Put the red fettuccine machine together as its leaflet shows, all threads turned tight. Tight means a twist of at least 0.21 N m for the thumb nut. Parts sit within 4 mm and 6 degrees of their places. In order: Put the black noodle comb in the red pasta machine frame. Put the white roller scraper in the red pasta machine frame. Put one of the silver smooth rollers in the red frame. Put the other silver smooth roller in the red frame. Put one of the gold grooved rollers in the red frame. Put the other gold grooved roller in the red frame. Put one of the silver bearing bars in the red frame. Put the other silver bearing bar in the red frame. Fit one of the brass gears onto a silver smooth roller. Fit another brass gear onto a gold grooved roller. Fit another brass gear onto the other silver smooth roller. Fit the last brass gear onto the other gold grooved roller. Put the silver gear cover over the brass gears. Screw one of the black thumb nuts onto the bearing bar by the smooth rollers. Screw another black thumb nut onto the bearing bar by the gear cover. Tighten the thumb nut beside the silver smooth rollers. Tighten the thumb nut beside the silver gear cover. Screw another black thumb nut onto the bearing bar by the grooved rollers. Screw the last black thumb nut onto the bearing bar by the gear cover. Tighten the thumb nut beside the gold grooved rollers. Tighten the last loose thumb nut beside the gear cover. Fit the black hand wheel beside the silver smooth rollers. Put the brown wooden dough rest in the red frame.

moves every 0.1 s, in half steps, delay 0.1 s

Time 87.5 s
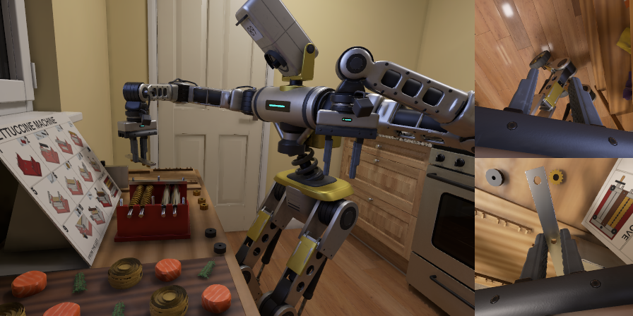C512 R425559475502600503439504421018e442503547 L555541394500600500405500530039e621513383

R544484379497460500500
R544486379497460500500
R545488381498462501500
R546490379498464501500
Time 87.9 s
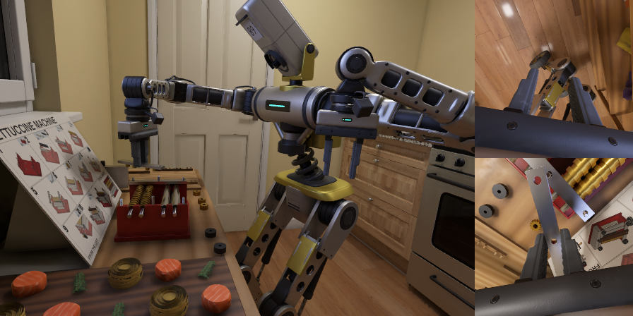C512 R435555449502600502466503406018e442502523 L555541394500600500405500530039e621513383

R548490378498464501500
R550494381497464502500
R553498384497466502500
R552502393497468502500
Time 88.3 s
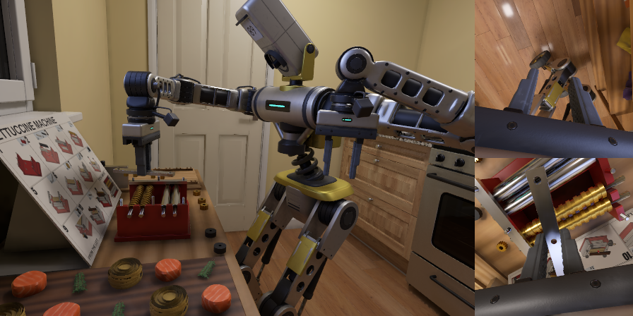C512 R446554423501600502492502400018e452501497 L555541394500600500405500530039e621513383

R549508405497468502500
R536518432497472502500
R523522460498476501500
R509514483498486501500
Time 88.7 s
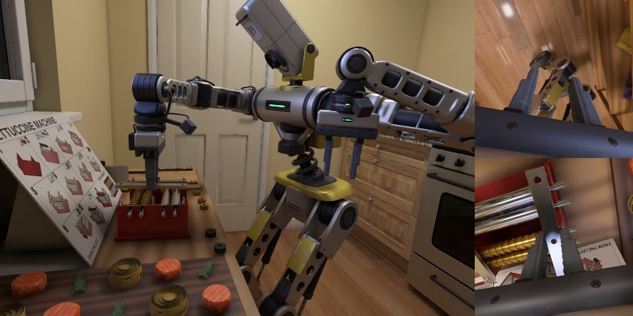C512 R455557406500600500514500401018e470504477 L555541394500600500405500530039e621513383

hold
R497500500
hold
hold
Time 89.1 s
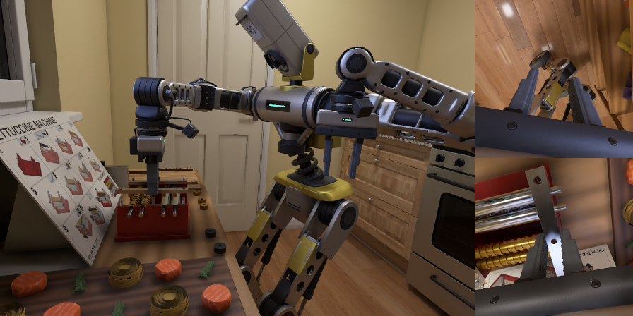C512 R456558404500600500519500402018e473505474 L555541394500600500405500530039e621513383

R500506500
R497516500
R497524500502500499500
R500526500
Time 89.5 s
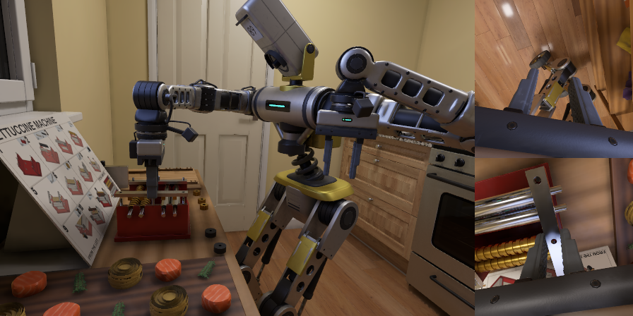C512 R456560404500600500518500402018e473506474 L555541394500600500405500530039e621513383

R500528500
R500524500
R500512500
hold
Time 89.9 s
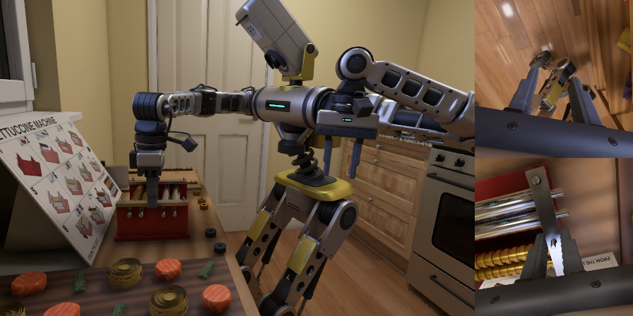C512 R456566404500600501518501402018e474509474 L555541394500600500405500530039e621513383

hold
R500504500500500500510
R500504500500500500509
hold
R500500500
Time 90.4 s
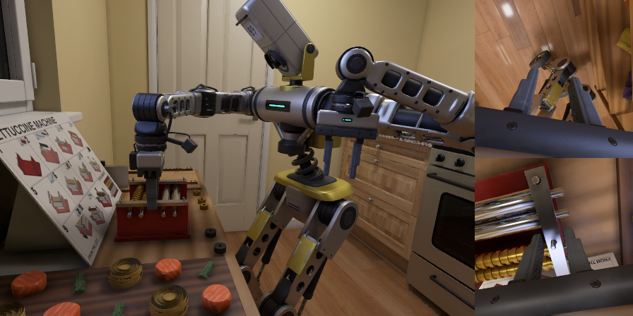C512 R456566404500600500518500402027e474509474 L555541394500600500405500530039e621513383

R500488500
R500468500
R504456505496510498500
R510458520492530493500
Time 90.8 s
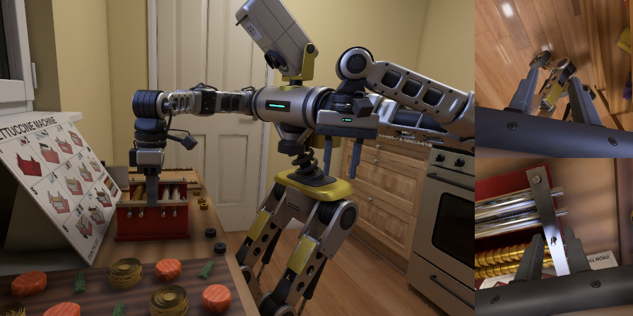C512 R456563404500600500518500402027e474508474 L555541394500600500405500530039e621513383

R518468537492544489500
R530484553491548484500
R540500563489550483500
R547510575491558482500e431506600
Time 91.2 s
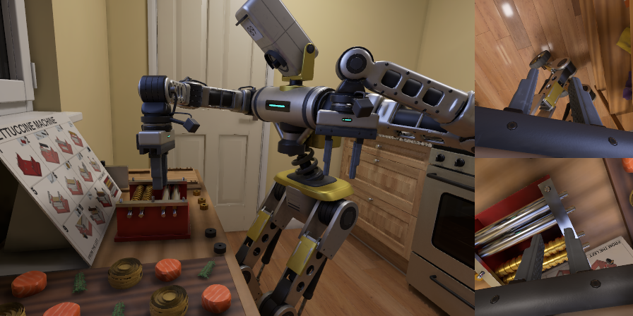C512 R460556411506600493491494401027e459504487 L555541394500600500405500530039e621513383

R554516584491564479509e440508603
R555522592490568477500
R553528596489568478500
R547534595487566480500
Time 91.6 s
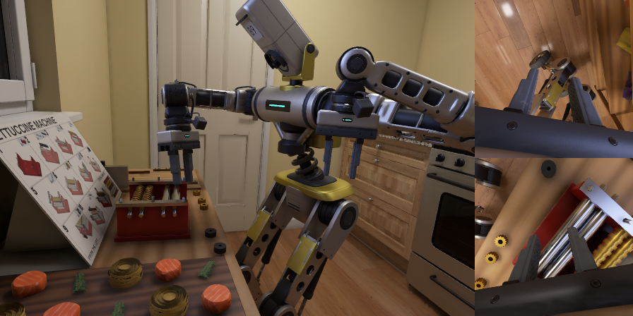C512 R470559429514597481447491416036e446506509 L555541394500600500405500530039e621513383

R540540595487566480500
R527546588488562481500
R514552575488554484500
R505552549489542486500
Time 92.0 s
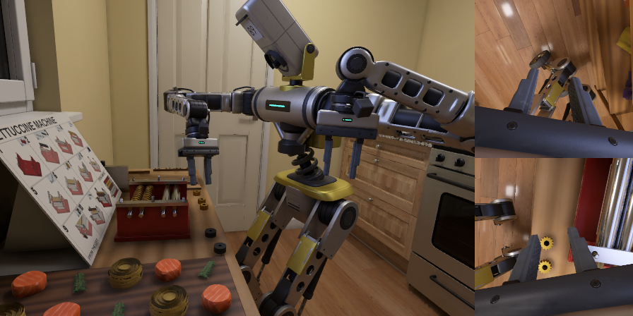C512 R478568449513592464413494452036e441512534 L555541394500600500405500530039e621513383

R500546523492532486500
R499530506496520491500
hold
hold
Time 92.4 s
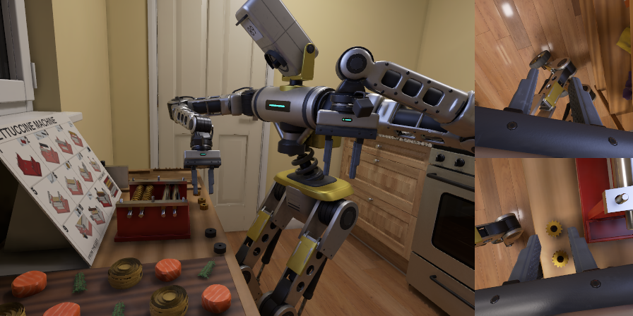C512 R479577455512588455403500475036e442520545 L555541394500600500405500530039e621513383

hold
R501514492
R504528485
R505532484
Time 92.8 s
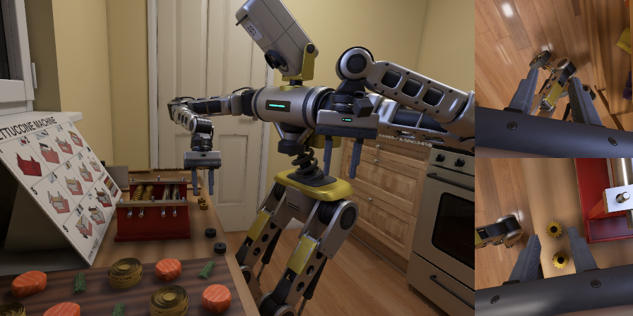C512 R479578455511588455403500475036e442520544 L555541394500600500405500530039e621513383

R502528486
R503520490
R501512494
hold
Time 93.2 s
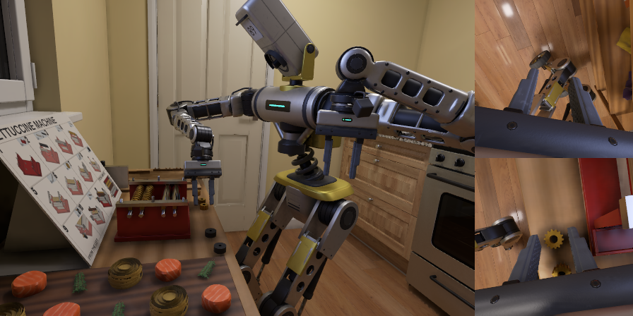C512 R480584452512589455403500475036e443524541 L555541394500600500405500530039e621513383

hold
R500500500498500501464
hold
R500500500500500500500
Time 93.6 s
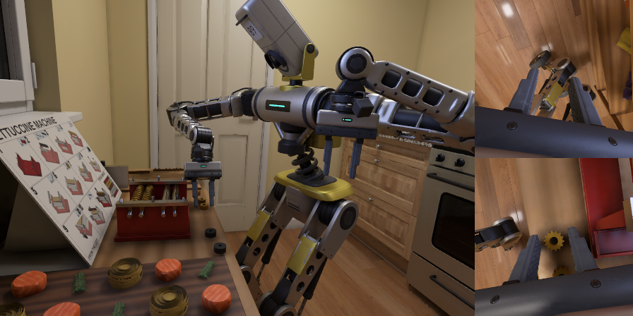C512 R480585451511588454403500475025e443525541 L555541394500600500405500530039e621513383

hold
hold
hold
R500486500
R500468500e494476502
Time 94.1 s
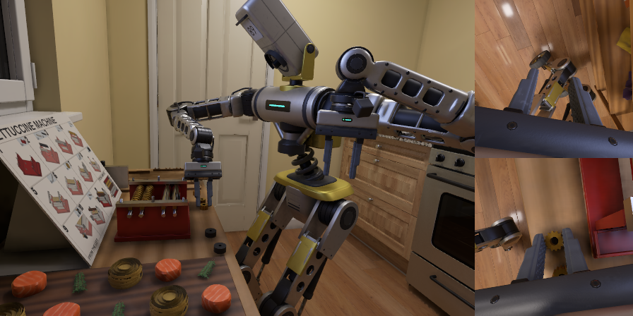C512 R480585451511588455403500475023e443525541 L555541394500600500405500530039e621513383

R500454500
R500448503498502497500
R494444509490518480500
R485446516481536462500
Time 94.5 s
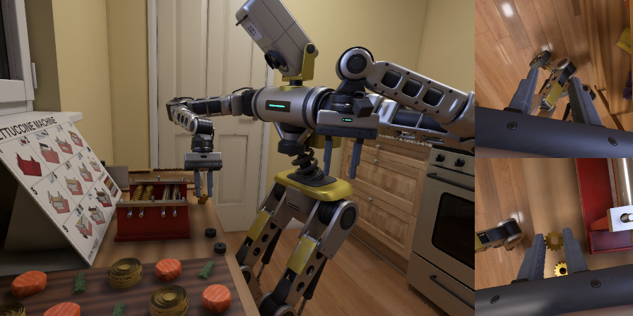C512 R480576452512588454403500476023e442520542 L555541394500600500405500530039e621513383

R473456523478542444500
R459464529479542433500
R448474524483548428500
R445484517486556425500
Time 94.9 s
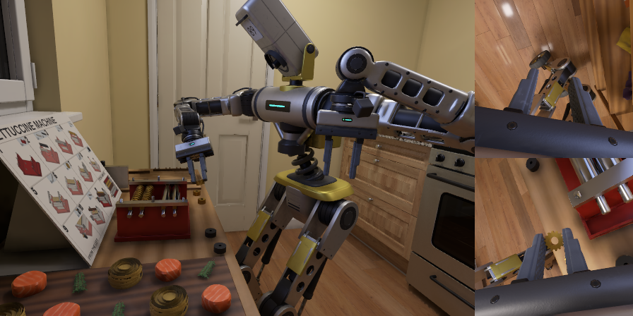C512 R474566456527573437407536502023e447521562 L555541394500600500405500530039e621513383

R447494510487562427500
R449500506488566431500
R451506502486568438500
R456510498485566444500e518502527
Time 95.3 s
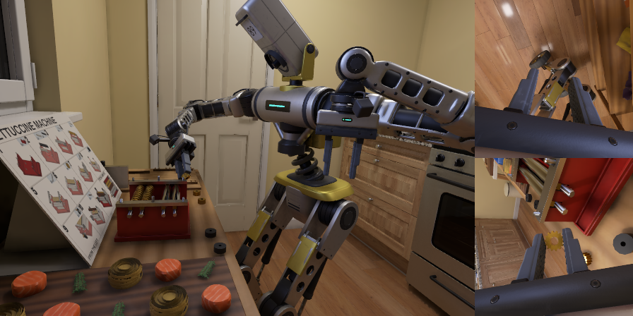C512 R463564459527550417447579530023e454523575 L555541394500600500405500530039e621513383

R469510499485552456500e508498511
R479508496487540470500e494488499
R484508495487534477500e486476488
R485506494485534474500
